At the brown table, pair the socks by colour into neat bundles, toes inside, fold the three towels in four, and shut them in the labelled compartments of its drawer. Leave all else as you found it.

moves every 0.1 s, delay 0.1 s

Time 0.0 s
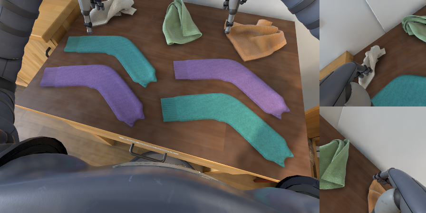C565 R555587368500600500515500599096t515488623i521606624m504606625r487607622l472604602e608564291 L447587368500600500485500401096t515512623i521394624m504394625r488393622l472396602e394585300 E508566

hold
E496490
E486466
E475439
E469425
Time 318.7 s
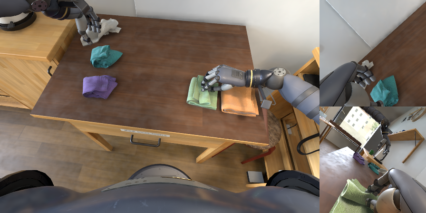C562 R545627335447583513419445521006t515535623i524556627m506558627r486559623l470558610e626587258 L441593369502600505475505403046t515483625i521423625m504422625r487422622l473420609e378532286 E500562

R502499499498500492500t500478500i497520498m499514498r502514498l501512499
R502500500497500492500t500490500i499510498m499509499r502504498l502507498
R502499500497500491500t500498500i499504499l501505499
R501499499498500491500
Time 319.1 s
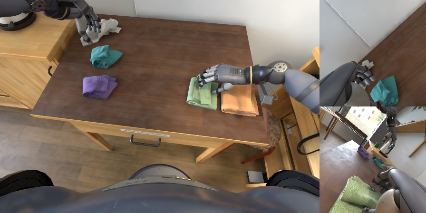C562 R546627335458590510413457523047t515515624i521578625m504576625r487578622l472577609e627582260 L441593369502600505475505403046t515483625i521423625m504422625r487422622l473420609e378532286 E500562

R501499499498500491500l500502500
R501499500498500491500
R501499500498500492500e501491508
R501500500498500492500
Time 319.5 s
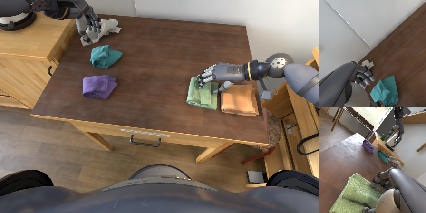C562 R547627335472596506407472524047t515516624i521578625m504578625r488577622l472580609e628578264 L441593369502600505475505403046t515483625i521423625m504422625r487422622l473420609e378532286 E500562

R501499500498500491500
R500499499498500491500
R501499500498500492500
hold
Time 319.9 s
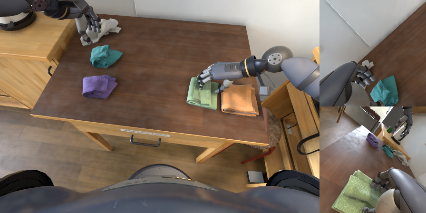C562 R548626334484599504405484525047t515516624i521578625m504578625r488577622l472580609e628576267 L441593369502600505475505403046t515483625i521423625m504422625r487422622l473420609e378532286 E500562

hold
R500500499500500499500
hold
hold
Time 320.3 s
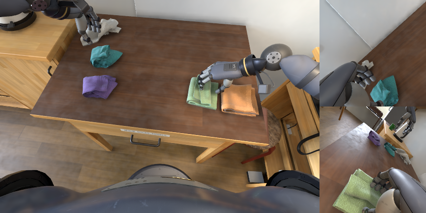C562 R549626334487599503404487525047t515516624i521578625m504578625r488577622l472580609e627575268 L441593369502600505475505403046t515483625i521423625m504422625r487422622l473420609e378532286 E500562

R499496500499500498500t500496500i500504500m500504500r500505500l500505500
R499491501499500496500t500493500i500507500m500507500r500507500l501505500
R499487501498500493500r500506500l501504500
R499485500498500491500l500503500
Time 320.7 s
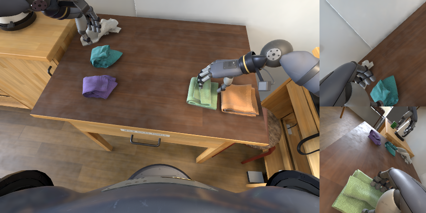C562 R548624335491600502404491525056t515511624i521583625m504583625r487583622l473585609e627575269 L441593369502600505475505403046t515483625i521423625m504422625r487422622l473420609e378532286 E500562

R498486501498500490500
R497489501497500489500
R494491501497500490500
R491493502497500490500
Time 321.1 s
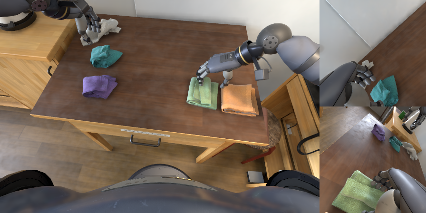C562 R548618335507600498404508525060t515509624i521585625m504585625r487584622l472587609e625573276 L441593369502600505475505403046t515483625i521423625m504422625r487422622l473420609e378532286 E500562

R487494503497500490500
R484495504498500490500
R483498505498499489500
R483501504497499490500
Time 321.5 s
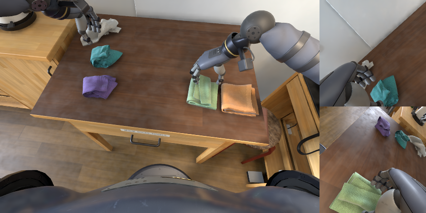C562 R543616336523597494406523525060t515509624i521585625m504585625r487584622l472587609e618572286 L441593369502600505475505403046t515483625i521423625m504422625r487422622l473420609e378532286 E500562

R484504504498500492500
R487506503499500493500
R491506502499500495500
R494505501499500497500
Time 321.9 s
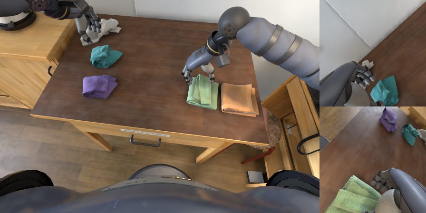C562 R537618338535593491410536523060t515509624i521585625m504585625r487584622l472587609e609573295 L441593369502600505475505403046t515483625i521423625m504422625r487422622l473420609e378532286 E500562

hold
hold
R500500500
hold
hold
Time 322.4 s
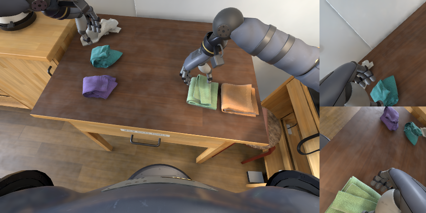C562 R536619338536593490410538523060t515509624i521585625m504585625r487584622l472587609e606573297 L441593369502600505475505403046t515483625i521423625m504422625r487422622l473420609e378532286 E500562

R502503499
R504506498
R505507498
R505506499
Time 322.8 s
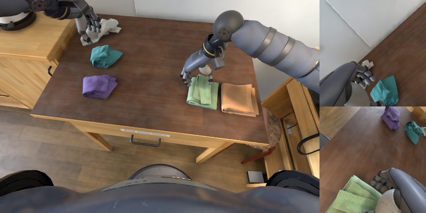C562 R537620337536593490410538523060t515509624i521585625m504585625r487584622l472587609e607574297 L441593369502600505475505403046t515483625i521423625m504422625r487422622l473420609e378532286 E500562

R505506499
R505506498
R505506498
R505506498
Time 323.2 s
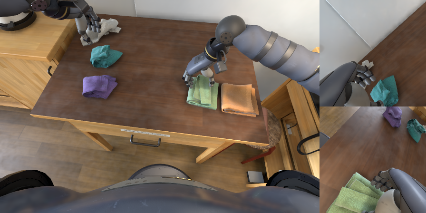C562 R539623337536593490410538523060t515509624i521585625m504585625r487584622l472587609e609575295 L441593369502600505475505403046t515483625i521423625m504422625r487422622l473420609e378532286 E500562

R506505499
R507503499
R507501498e506496496
R507500497
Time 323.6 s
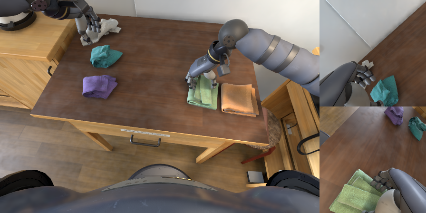C562 R542625336536593490410537523060t515509624i521585625m504585625r487584622l472587609e611575293 L441593369502600505475505403046t515483625i521423625m504422625r487422622l473420609e378532286 E500562

R508500498
R508500498
R508498498
R507496498
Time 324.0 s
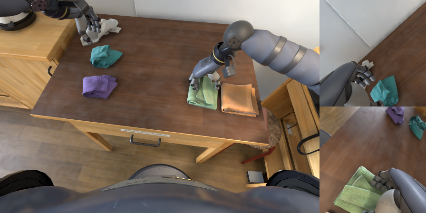C562 R545625335536593490410537523060t515509624i521585625m504585625r487584622l472587609e613574291 L441593369502600505475505403046t515483625i521423625m504422625r487422622l473420609e378532286 E500562

R507495498
R506495499
R503497499
hold
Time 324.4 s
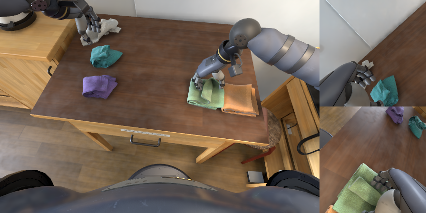C562 R548623335536593490410537523060t515509624i521585625m504585625r487584622l472587609e615573289 L441593369502600505475505403046t515483625i521423625m504422625r487422622l473420609e378532286 E500562

hold
hold
hold
hold
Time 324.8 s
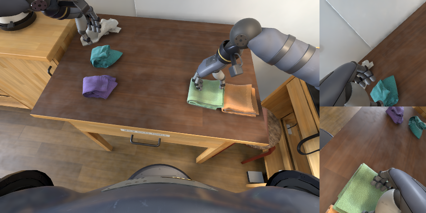C562 R548623335536593490410537523060t515509624i521585625m504585625r487584622l472587609e615573289 L441593369502600505475505403046t515483625i521423625m504422625r487422622l473420609e378532286 E500562

hold
R498502501
R497503501
R495502501
R494501502
R494500502
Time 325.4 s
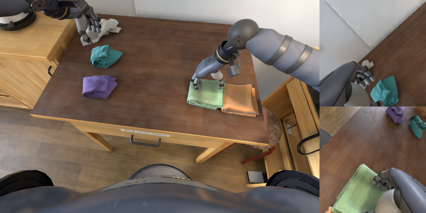C562 R547624335536593490410537523060t515509624i521585625m504585625r487584622l472587609e614573290 L441593369502600505475505403046t515483625i521423625m504422625r487422622l473420609e378532286 E500562

R494500501
R494499501
R494499502
R494498502
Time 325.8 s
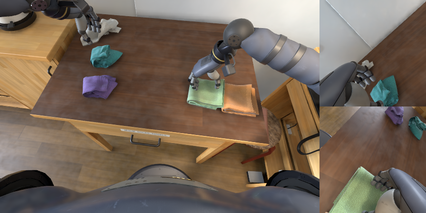C562 R544624336536593490410538523060t515509624i521585625m504585625r487584622l472587609e613574291 L441593369502600505475505403046t515483625i521423625m504422625r487422622l473420609e378532286 E500562

R495497501
R498495501
R499494500
R499493500
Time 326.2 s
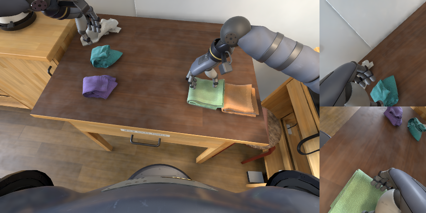C562 R542622336536593490410538523060t515509624i521585625m504585625r487584622l472587609e611573293 L441593369502600505475505403046t515483625i521423625m504422625r487422622l473420609e378532286 E500562

R500494500
R500496500
hold
R500500499
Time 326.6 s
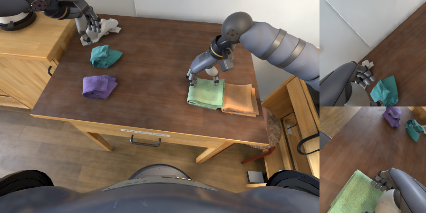C562 R542620336536593490410537523060t515509624i521585625m504585625r487584622l472587609e611573293 L441593369502600505475505403046t515483625i521423625m504422625r487422622l473420609e378532286 E500562

hold
hold
hold
B504500500
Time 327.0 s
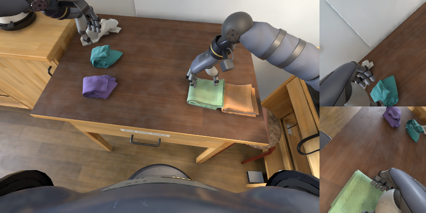C562 R542620336536593490410537523060t515509624i521585625m504585625r487584622l472587609e611573293 L441593369502600505475505403046t515483625i521423625m504422625r487422622l473420609e378532286 E500562

B517500500
B531500500
B539500500
B536500500
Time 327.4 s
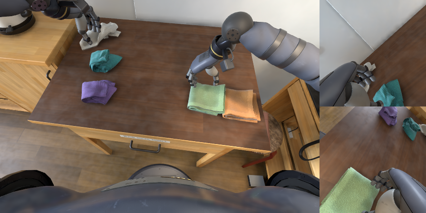C562 R542620337536593491410537523060t515509624i521585625m504585625r487584622l472587609e611573292 L441593370502600506475506403046t515483625i521423625m504423625r487422622l473420609e378532285 E500562

B523500500
hold
hold
hold
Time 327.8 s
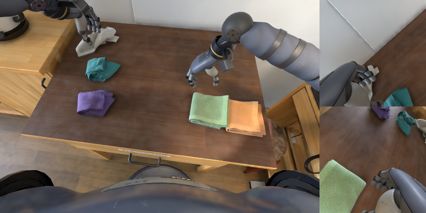C562 R542621334536593489410538523060t515509624i521585625m504585625r487584622l472587609e611573290 L441594368502600504475505403046t515483625i521423625m504422625r487422622l473420609e378532283 E500562

hold
hold
hold
hold
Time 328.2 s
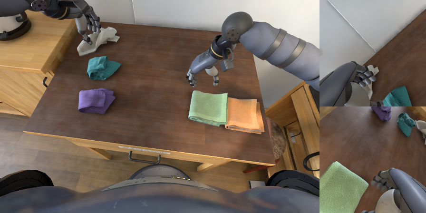C562 R542620336536593490410537523060t515509624i521585625m504585625r487584622l472587609e611573293 L441593369502600505475505403046t515483625i521423625m504422625r487422622l473420609e378532285 E500562

hold
hold
hold
Rt500506500i500495500m500493500r500495500l500493500 L495502504t500499500i500501500m500501500r500501500l500501500
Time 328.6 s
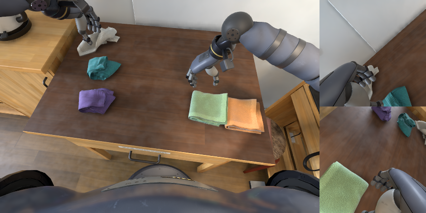C562 R542620336536593490410537523060t515509624i521585625m504585625r487584622l472587609e611573294 L441593370502600505475506403046t515483625i521423625m504422625r487422622l473420609e378532287 E500562

R500499501m500490500l500490500 L489501504500501500500
Ri500495500m500495500r500495500l500495500 L483500505500502500500
R499497500t500504500i500495500m500496500r500495500l500497500 L478501507500502500500
R500497500500501501500t500504500i500495500r500495500 L477503509500502500500
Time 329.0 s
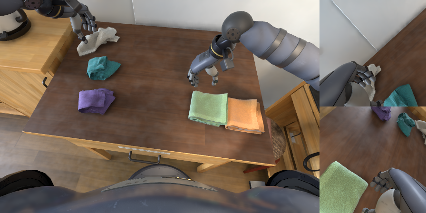C562 R542620337536593490410537523048t515515624i521579625m504577625r488579622l472579610e611573294 L435593372502600505473505404044t515483625i521424625m504423625r487423622l473421609e377533285 E500562

R500497501t500504500 L477504509500503500500
R500497501501501501500t500507499i500497500m500498500 L477505509500503500500
R500495501501501501500t500501500i500499500m500499500 L478505509500502500500
R500495500500501502500t500506499i500497500m500498500 L478506509500502500500e499502499
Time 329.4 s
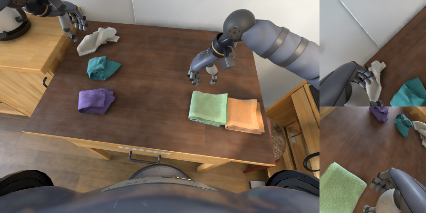C562 R541618337535593490410536524038t515521624i521574625m504574625r488575622l472577610e611572293 L425595376502600505469505405044t515483625i521424625m504423625r487423622l473421609e375536283 E500562

R499495500500501502500t500498500i501500500m500501500 L478508510500502501500
R499495500501502502500 L480509511500502501500
R499494500501502503500i500501500 L481510511500502500500
R499493500501502503500 L481511511500502500500
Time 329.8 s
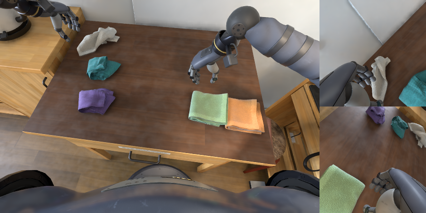C562 R541616337531594490409533527039t515520624i521574625m504575625r488575622l472577610e612572292 L416599380502600504466505406044t515483625i521424625m504423625r487423622l473421609e375538283 E500562

R499492500501503503500 L482513512500502500500
R499491500501503504500 L485515513500502500500
R499490500502503504500 L487516513500502500500
R498490500502504504500 L490517513
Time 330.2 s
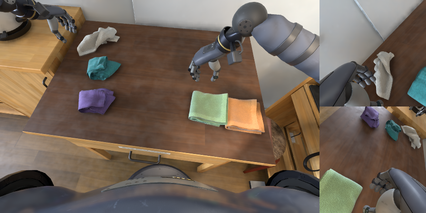C562 R540612337526596491409527531040t515520624i521574625m504575625r488575622l472577610e614571291 L408605386502600504463504407044t515483625i521424625m504423625r487423622l473421609e377542286 E500562

R498489500502505505500 L493519513
R498489499502505505500 L497520514
R498489498502506506500 L501520514
R498489497502507506500 L504520513
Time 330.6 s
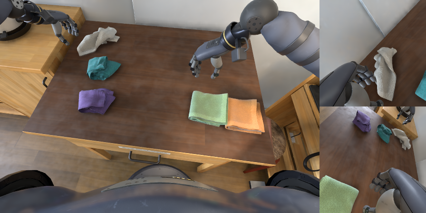C562 R539607337518598493410519539040t515520624i521574625m504575625r488575622l472577610e616570289 L406614392502600504463504407044t515483625i521424625m504423625r487423622l473421609e380548292 E500562

R498489496503507506500 L505521511e513510515
R497488495504508506500 L505522509
R497488494503508506500 L504522507
R497489494503507506500 L502521503
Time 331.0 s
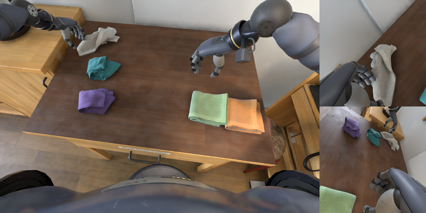C562 R537602335508600496414509550040t515520624i521574625m504575625r488575622l472577610e620570285 L408624397502600504463504407044t515483625i521424625m504423625r487423622l473421609e386553297 E500562

R497491495503506505500 L500519501
R497493496502504504500 L500514500
R498495498501503503500 L501509500
R499498499 L500505500
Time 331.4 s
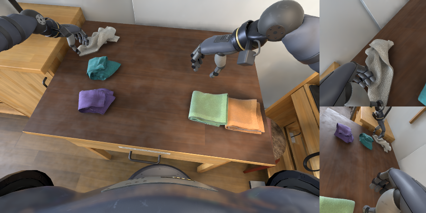C562 R536599333500600499418501557040t515520624i521574625m504575625r488575622l472577610e622569281 L408631397502600504463504407044t515483625i521424625m504423625r487423622l473421609e389558299 E500562

hold
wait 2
L500502500
L500503500
hold
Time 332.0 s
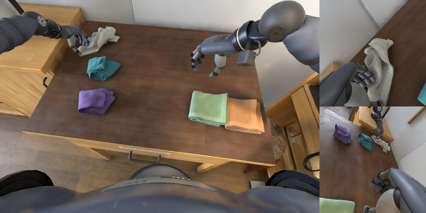C562 R536598333500600500418500558040t515520624i521574625m504575625r488575622l472577610e623569281 L408632397502600504463505407044t515483625i521424625m504424625r487423622l473421609e389559299 E500562

L500502499
L500503499m501500501
hold
L500503500499501500500
L500504500
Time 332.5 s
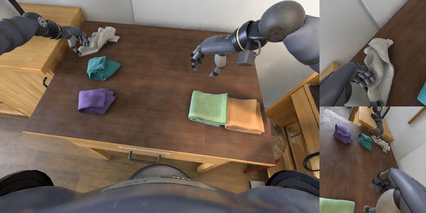C562 R536598333500600500418500558040t515520624i521574625m504575625r488575622l472577610e623569281 L408632398502600505463505407044t515483625i521424625m504424625r487423622l473421609e389559299 E500562

hold
Lm500499501
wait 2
L500504499501500500500m500498501
L500505498503500499500
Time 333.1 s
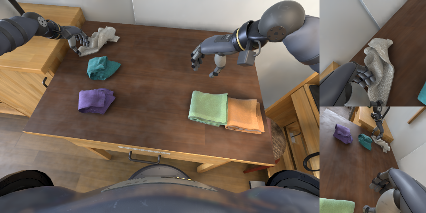C562 R536598333500600500418500558040t515520624i521574625m504575625r488575622l472577610e623569281 L408632398502600505462505408044t515483625i521424625m504424625r487423622l473421609e389560300 E500562

L500505498503500499500m499498501
L500505499
hold
hold
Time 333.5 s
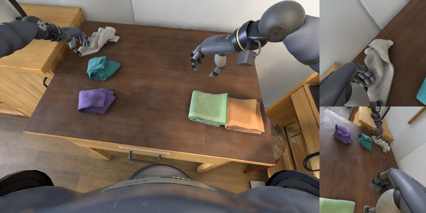C562 R536598333500600500418500558040t515520624i521574625m504575625r488575622l472577610e623569281 L408633398503600509462510408043t515482625i521424625m504424625r487423622l473421609e387561298 E500562

L500505500t500495500i500505500m500505500r500505500l500504500
L500504501499500499500
L500505502t500495500i500505500m500505500r500505500l500504500
L501505502500500499500t500495500i500505500m500505500r500505500l500505500
L501504502t500495500i500505500m500505500r500505500
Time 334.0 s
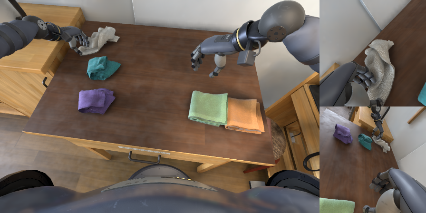C562 R536598333500600500418500558040t515520624i521574625m504575625r488575622l472577610e623569281 L408633398504599509463510408035t515478625i521428625m504428625r487428622l472425609e388561298 E500562

L500505502500500499500t500495500i500505500r500505500l500505500
L501505502501500499500t500495500i500505500m500504501r500505500l500505500
L501504502501500500500t500494500i500505500m500504501r500505500l500505500
L501505502501500500500t500494500i500505500m500504501r500505500l500505500
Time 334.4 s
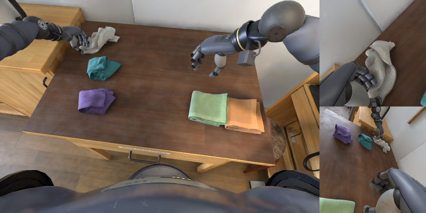C562 R536598333500600500418500558040t515520624i521574625m504575625r488575622l472577610e623569281 L409633400505599511463512408024t515473625i521434626m504433625r487435622l472431609e388562299 E500562

L501505502501500499500t500494500i500506500m500505501r500505500l500506500
L500505502501500499500t500494500i500506500m500504501r500505500l500506500
L500505502502500499500t500493499i500506499m500505500r500506500l500506500
L501505501502500499500t500492499i500507499m500505500r500506500l500506500
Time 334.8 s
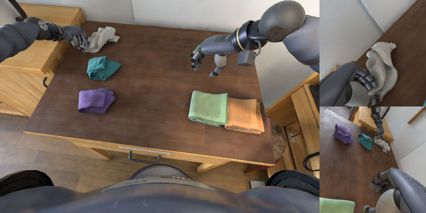C562 R536598333500600500418500558040t515520624i521574625m504575625r488575622l472577610e623569281 L409633401506599514463515408013t515467625i521440626m504439625r487441622l472439609e388563299 E500562

L501505502501500499500t500492499i500506500m500505500r500506500l500506500
L501505502501500499500t500497499i500506500m500499500r500506500l500506500
L501506502502500499500i500507499r500506500l501506500
L501506502502500499500i500508498l501505500
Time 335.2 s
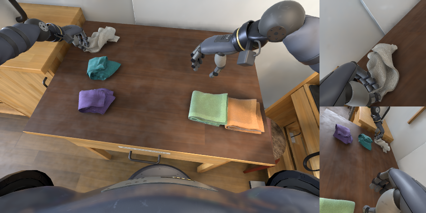C562 R536598333500600500418500558040t515520624i521574625m504575625r488575622l472577610e623569281 L410633402507598518463519409008t515467626i521445626m504443625r487449622l472446610e388564298 E500562

L500505501t501487497i499506498m500502500r501500499l500501500
Lt503474491i498512495m500505499
Lt504463484i498518492m501508497
L500504500t505462481i498520490m501509496
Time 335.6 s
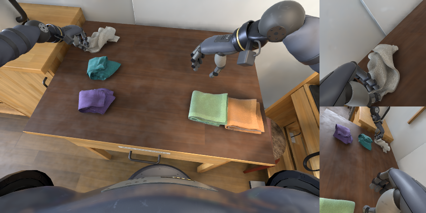C562 R536598333500600500418500558040t515520624i521574625m504575625r488575622l472577610e623569281 L410633403508598520464521409006t515465625i521447626m504442625r488451621l472450610e388565298 E500562

Lt505463482
hold
hold
L501497500499501500500
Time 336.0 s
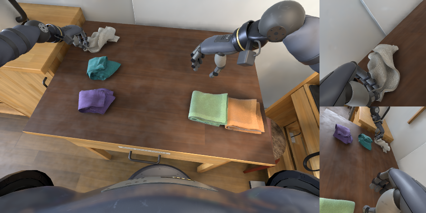C562 R536598333500600500418500558040t515520624i521574625m504575625r488575622l472577610e623569281 L410633402508598520464521409004t515463625i522446626m504442625r488450621l472449610e388565298 E500562

L502489499498501501500
L502478499498502501500
L502469498498502501500
L503466497498502501500
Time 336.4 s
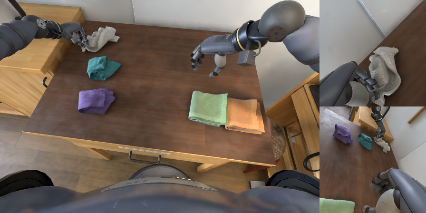C562 R536598333500600499418500558040t515520624i521574625m504575625r488575622l472577610e623569280 L411628402508598517462519409004t515463625i522446626m504442625r488450621l472449610e387562297 E500562

L504466497497502501500
L503467498497502501500e498478500
L503468498497502501500
L504467497498502501500
